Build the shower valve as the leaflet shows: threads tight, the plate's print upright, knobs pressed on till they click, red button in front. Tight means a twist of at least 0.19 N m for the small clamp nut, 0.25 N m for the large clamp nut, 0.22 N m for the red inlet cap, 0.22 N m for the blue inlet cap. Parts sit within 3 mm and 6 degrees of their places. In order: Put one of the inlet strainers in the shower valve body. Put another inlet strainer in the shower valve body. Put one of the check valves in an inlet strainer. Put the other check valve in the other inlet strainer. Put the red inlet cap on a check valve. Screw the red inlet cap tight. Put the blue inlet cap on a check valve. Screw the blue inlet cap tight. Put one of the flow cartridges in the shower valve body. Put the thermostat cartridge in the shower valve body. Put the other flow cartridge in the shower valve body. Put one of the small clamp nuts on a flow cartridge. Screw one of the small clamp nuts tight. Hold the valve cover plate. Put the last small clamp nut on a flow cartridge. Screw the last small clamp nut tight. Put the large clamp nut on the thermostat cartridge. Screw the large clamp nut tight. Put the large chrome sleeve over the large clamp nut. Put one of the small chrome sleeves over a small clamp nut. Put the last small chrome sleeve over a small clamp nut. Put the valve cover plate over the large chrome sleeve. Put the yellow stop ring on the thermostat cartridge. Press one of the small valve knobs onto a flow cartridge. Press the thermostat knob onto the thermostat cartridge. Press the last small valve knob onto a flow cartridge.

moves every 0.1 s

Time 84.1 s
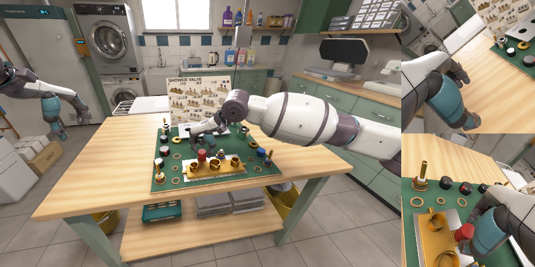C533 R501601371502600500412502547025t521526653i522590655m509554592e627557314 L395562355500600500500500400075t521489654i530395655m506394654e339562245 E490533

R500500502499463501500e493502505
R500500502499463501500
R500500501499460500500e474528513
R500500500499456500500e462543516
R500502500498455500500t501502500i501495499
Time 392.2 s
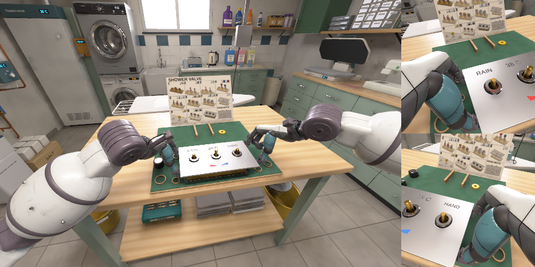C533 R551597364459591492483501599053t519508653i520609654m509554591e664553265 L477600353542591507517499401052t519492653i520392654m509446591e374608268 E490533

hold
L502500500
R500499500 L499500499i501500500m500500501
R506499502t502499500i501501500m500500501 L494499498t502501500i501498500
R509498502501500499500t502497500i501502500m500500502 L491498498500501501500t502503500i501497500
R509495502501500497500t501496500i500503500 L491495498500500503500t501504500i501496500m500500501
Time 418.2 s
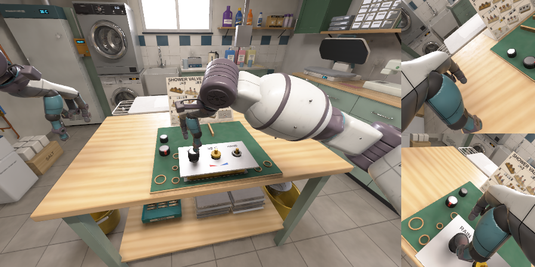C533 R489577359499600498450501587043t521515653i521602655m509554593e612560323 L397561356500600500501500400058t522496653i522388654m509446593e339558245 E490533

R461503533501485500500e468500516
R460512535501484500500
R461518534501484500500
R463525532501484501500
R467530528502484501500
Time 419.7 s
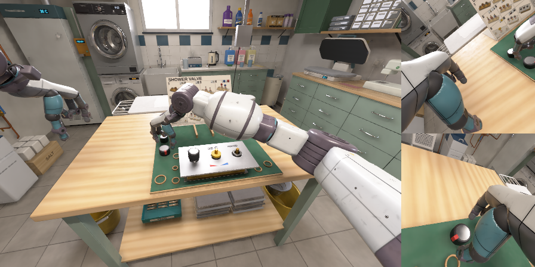C533 R459600386500600500414500550045t521513653i521603655m509554593e585571332 L397561356500600500501500400058t522496653i522388654m509446593e339558245 E490533

R495519504
R497515503
R499514501
R500512499
R501507499
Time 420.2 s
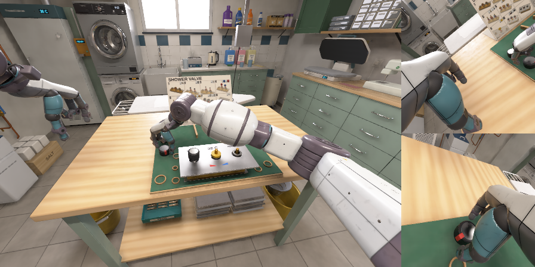C533 R457609387500600499414500550045t521513653i521603655m509554593e583575331 L397561356500600500501500400058t522496653i522388654m509446593e339558245 E490533

hold
hold
Rt500504500i500498500
Rt500508500i500495500
Rt500511500i500491500
Rt500511500i500489500
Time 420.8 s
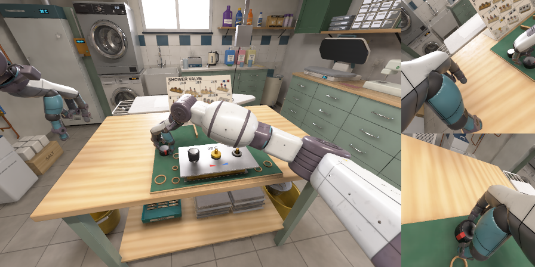C533 R457609387500600500414500550033t521522653i521596655m509554593e584576331 L397561356500600500501500400058t522496653i522388654m509446593e339558245 E490533

Rt500510500i501489500
Rt500499500i500498500
Rt501505499i501493499m500500498
Rt501514497i502485497m500499496
R500498500t502521495i503479495
R500489500500501500500m500500496
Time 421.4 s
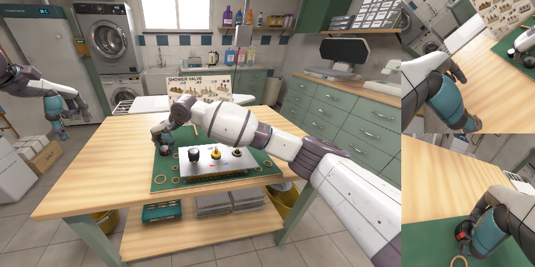C533 R457609387500600500414500550025t522526653i522590654m509554590e584576331 L397561356500600500501500400058t522496653i522388654m509446593e339558245 E490533

R502477499t501523495i503478495m500500496
R509466496500503500500m500500496e508481503
R518459492500504500500m500500496e517477501
R528459487500505500500t502522495m500500496
R536464483499505500500
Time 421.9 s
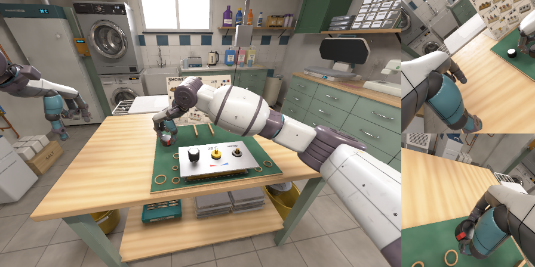C533 R465591383500600500417499556025t521527653i522590654m509554584e591567331 L397561356500600500501500400058t522496653i522388654m509446593e339558245 E490533

R541469480499505499500m500500496
R544473479499505499500
R545479478499505500500e541488483
R547482478499505500500m500502498e543488480
R548485477499505499500e543490477
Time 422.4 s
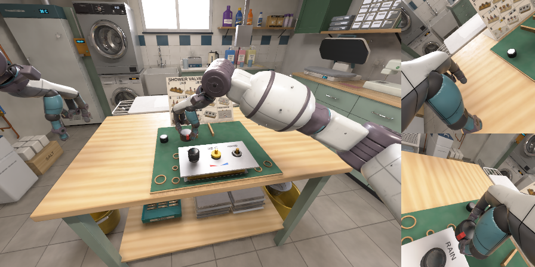C533 R488578372499600500423499563025t521527653i522590654m509555579e613561322 L397561356500600500501500400058t522496653i522388654m509446593e339558245 E490533

R548488477499505499500e541492475
R547492477499505500500e542493471
R544498479499504499500
R534503484499503499500
R521507490499503499500
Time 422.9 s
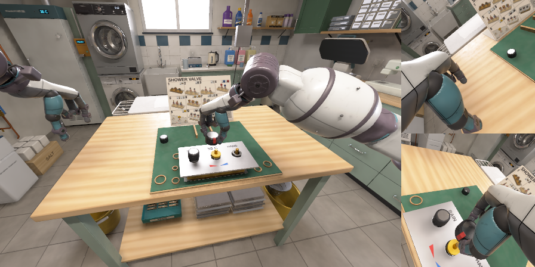C533 R511575360500600501428499570026t521527653i522590654m509556578e634558308 L397561356500600500501500400058t522496653i522388654m509446593e339558245 E490533

R509506496
R502503499499500500500
hold
hold
hold
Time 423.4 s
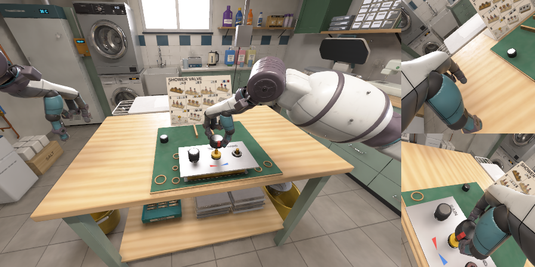C533 R514576359500600500429500571026t521527653i522590654m509556578e636558305 L397561356500600500501500400058t522496653i522388654m509446593e339558245 E490533

hold
R500507499500501500500t503522495
R501514498500502500500
R501514498500502500500
R501510499
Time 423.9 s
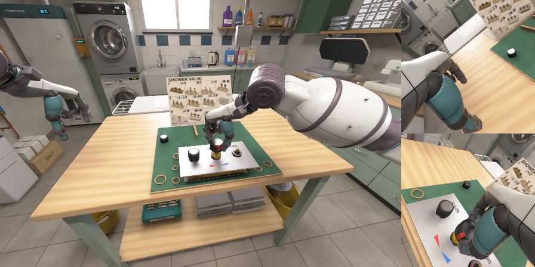C533 R514581359500600500431500572026t522527653i522590654m509556578e637560304 L397561356500600500501500400058t522496653i522388654m509446593e339558245 E490533

R500510499
R500511500
R500510500
R500508500
R500506499
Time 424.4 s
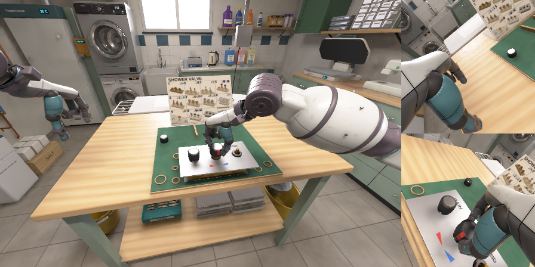C533 R515586359500600500431500572026t522527653i522590654m509556578e638562303 L397561356500600500501500400058t522496653i522388654m509446593e339558245 E490533

R500506499
hold
hold
hold
R501501499
R501498499
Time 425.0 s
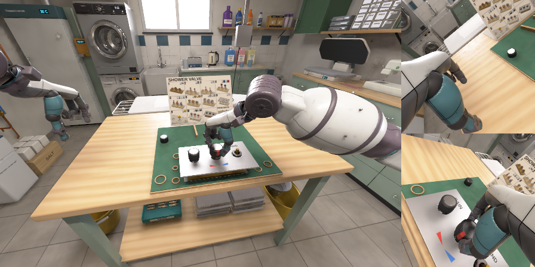C533 R515586359500600500431500572025t522528652i522591654m509556578e638563303 L397561356500600500501500400058t522496653i522388654m509446593e339558245 E490533

R500498499
R500498499
hold
hold
R500499499
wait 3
Rt502513498i502486498
Rt500502500i500498500
Rt500499500i500501500
R500500500
Rt500499500
Rt500499500i500500499
Rt500496500i500503500
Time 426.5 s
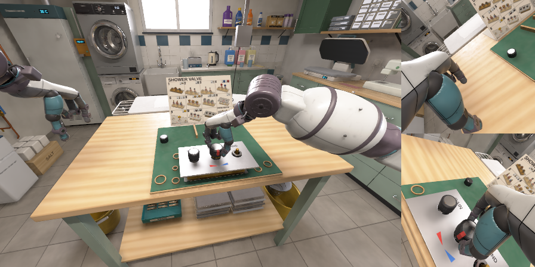C533 R514586359500600500431500572029t521525653i522593654m509556578e638563303 L397561356500600500501500400058t522496653i522388654m509446593e339558245 E490533

Rt501490500i500508500m500499506
Rt500491500i500508500m500499507
Ri500504500m500500507
Rm500500507
Rm500500507
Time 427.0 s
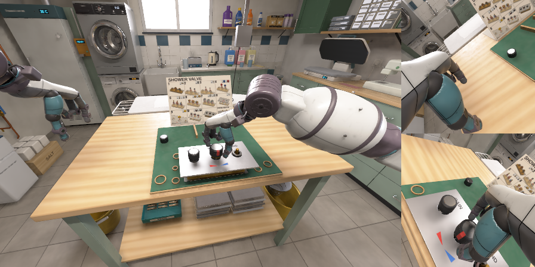C533 R514586359500600500431500572041t521516653i522601654m509555587e638563303 L397561356500600500501500400058t522496653i522388654m509446593e339558245 E490533

R500496500m500499506
R501487499
R499479501
R495475504500501500500
R487477511500503500500
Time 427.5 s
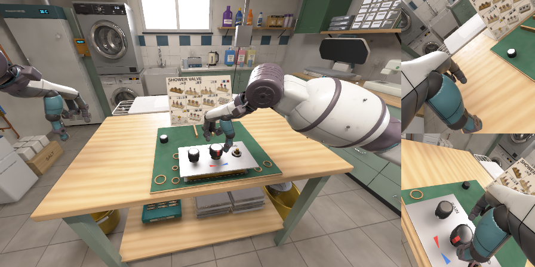C533 R514578359500600500431500573041t521515653i522600654m509554593e636560306 L397561356500600500501500400058t522496653i522388654m509446593e339558245 E490533

R474487521500504500500
R463498529500505499500
R460506532500506499500e460501530
R460511531500506500500
R462514530501506500500
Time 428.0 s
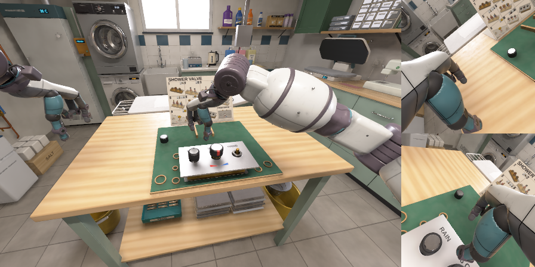C533 R496577373500600499439501579041t521515653i522600654m509554593e616560321 L397561356500600500501500400058t522496653i522388654m509446593e339558245 E490533

R462516530501505500500
R462517530501505500500
R462519530502506500500e461506516
R462520530502506501500e462505514
R463520530502506501500
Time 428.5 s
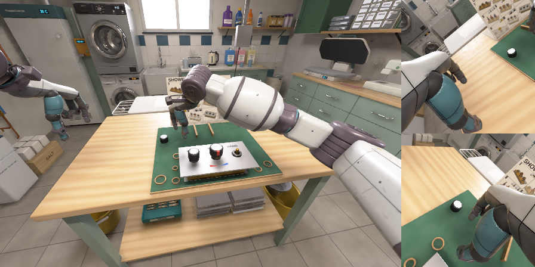C533 R475586390500600499447501585041t521516653i522600654m509554593e594564331 L397561356500600500501500400058t522496653i522388654m509446593e339558245 E490533

R463521530501506500500
R464521529501505500500
R465521527502505500500
R470518523502505500500
R478514517e476502503
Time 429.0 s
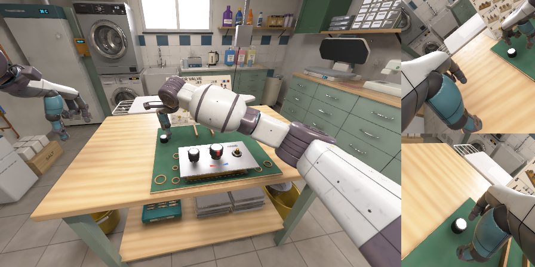C533 R456597405501600499456502590041t521516653i522600654m509554593e571567336 L397561356500600500501500400058t522496653i522388654m509446593e339558245 E490533

R487509512502502501500e486500502
R495504506
hold
hold
hold
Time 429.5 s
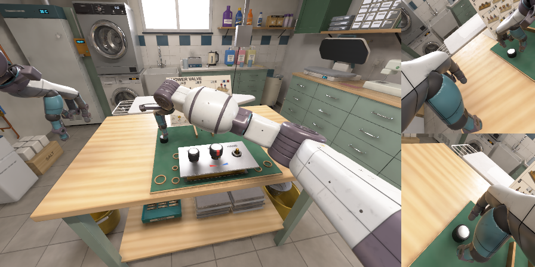C533 R453599408500600500457500590041t521516653i522600654m509554593e567567336 L397561356500600500501500400058t522496653i522388654m509446593e339558245 E490533

R498509505
R497517509500501499500
R498519507
R499516503500500500500
R501514501
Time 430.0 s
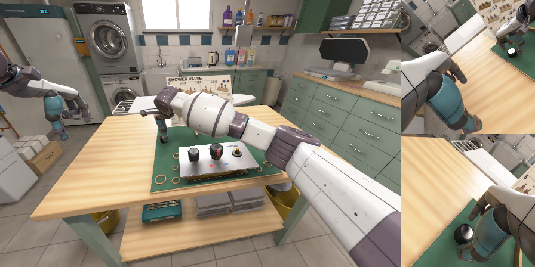C533 R452606411501600500458500591041t521516653i522600654m509554593e565570336 L397561356500600500501500400058t522496653i522388654m509446593e339558245 E490533

R501511500
R500507500
hold
hold
Rt500502500i500498500
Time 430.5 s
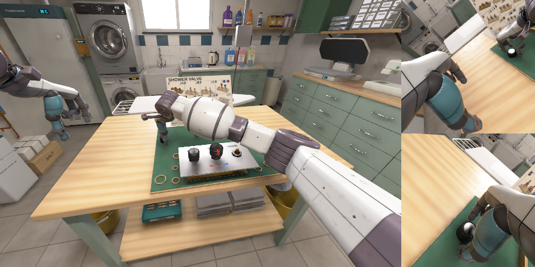C533 R452609411500600500458500591041t521516653i522600654m509554593e565572335 L397561356500600500501500400058t522496653i522388654m509446593e339558245 E490533

Rt500505500i500495500
Rt500509500i500492500
Rt500511500i500490500
Rt500510500i501489500
Rt500509500i501489500
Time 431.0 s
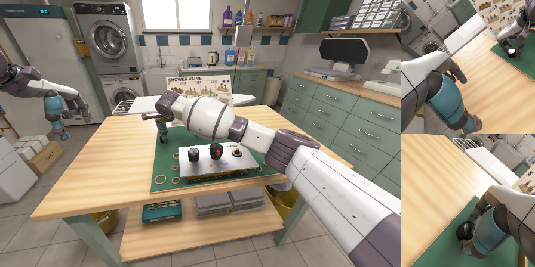C533 R452609411500600500458500591023t521528653i522588655m509554593e565572335 L397561356500600500501500400058t522496653i522388654m509446593e339558245 E490533

Rt500508500i500496500
Rt501503500i501494499m500500499
Rt501512497i502486496m500500496
Rt502519495i503478494
R501499500m500500496
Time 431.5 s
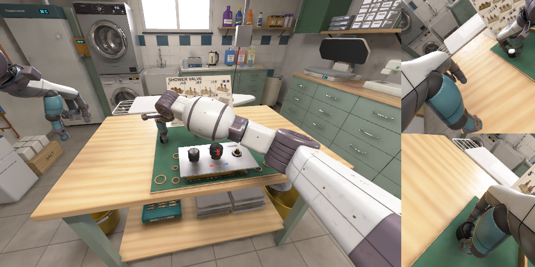C533 R452609411500600500458500591020t521529653i523585654m509554589e565572335 L397561356500600500501500400058t522496653i522388654m509446593e339558245 E490533

R502491499t502523494i503478494m500500496
R506481497m500500496
R517475491m500500496e520488500
R529474484m500500496e533488498
R537475479e540491495
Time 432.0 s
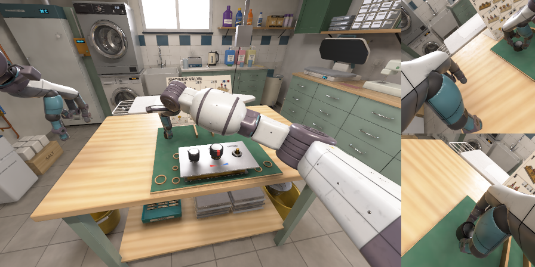C533 R461598406500600501458499591020t521529653i523585654m509555583e574568335 L397561356500600500501500400058t522496653i522388654m509446593e339558245 E490533

R540477477m500500496e543493492
R541477477
R541478477
R541480476m500501498
R542481476
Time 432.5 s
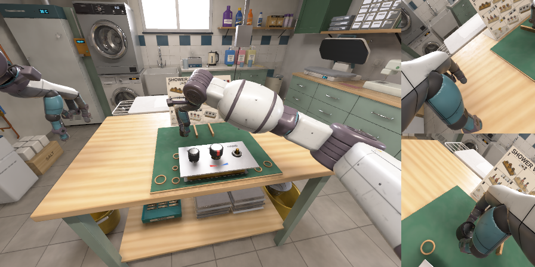C533 R483587393500600501458499591020t521529653i523585654m509555579e597565329 L397561356500600500501500400058t522496653i522388654m509446593e339558245 E490533

R543482476e541490484
R543482476e541489482
R543483475e540490480
R543484475e540491478
R543485475
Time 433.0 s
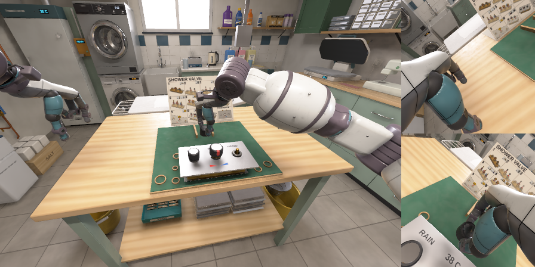C533 R507577379500600501458499591020t521529653i523585654m509556578e619560319 L397561356500600500501500400058t522496653i522388654m509446593e339558245 E490533

R544487475
R545488475
R544492475
R542498476e539491464
R538503478
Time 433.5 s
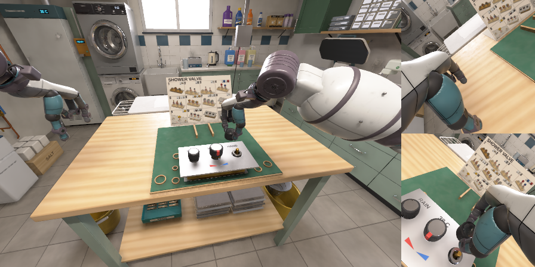C533 R530574366500600501458499591020t521529653i523585654m509556578e640556301 L397561356500600500501500400058t522496653i522388654m509446593e339558245 E490533

R527509485
R514514492
R505510498
hold
hold
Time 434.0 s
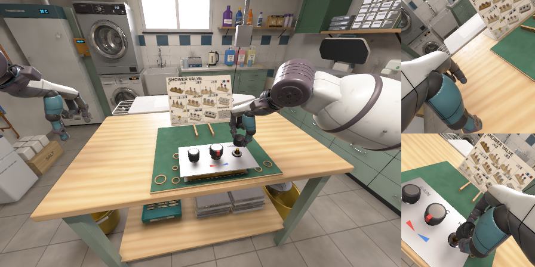C533 R535578363500600500458500591020t521529653i523585654m509556578e648556293 L397561356500600500501500400058t522496653i522388654m509446593e339558244 E490533

R500500500
R500502499
R500508499
R499514498
R499514499
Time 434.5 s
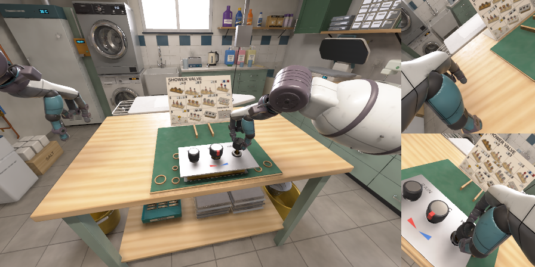C533 R535582362500600500458500591020t521529653i523585654m509556578e648557292 L397561356500600500501500400058t522496653i522388654m509446593e339558245 E490533

R500510499
R500508500
R500507500
R500506500
R500506500
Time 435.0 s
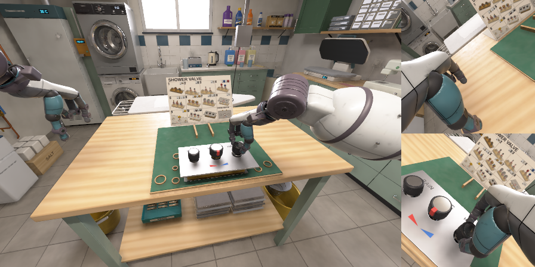C533 R535586362500600500458500591020t521529653i523585654m509556578e649559292 L397561356500600500501500400058t522496653i522388654m509446593e339558245 E490533

R500506500
R500506500
R500506500
R501506499
R501505499
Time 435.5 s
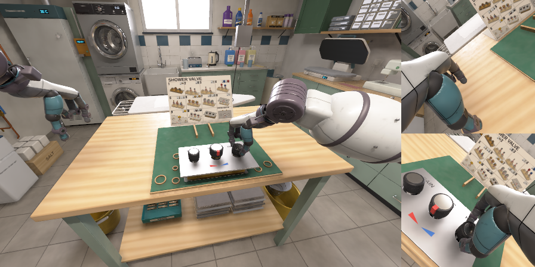C533 R535588362500600500458500591020t521530652i522586654m509556578e649560291 L397561356500600500501500400058t522496653i522388654m509446593e339558245 E490533

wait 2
R500501500
R500498500
R501498499
R501498499
hold
